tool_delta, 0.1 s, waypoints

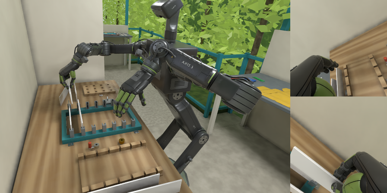R -400 428 966, 1 100 0, -90 1 -44, 0, tips 15 38 124, 23 54 126, 6 53 126, -10 43 56, -22 42 51. L -30 327 588, 0 100 0, 80 0 60, 96, tips 15 12 123, 21 -106 124, 4 -106 125, -13 -107 122, -28 -104 102. Base. Camera 1434, 3 43 90, 100 -7 0

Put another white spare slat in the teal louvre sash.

R572467501501500501499t501515494i499492497m499492496r500500500l501499501 L500501500500500501500 B500499500
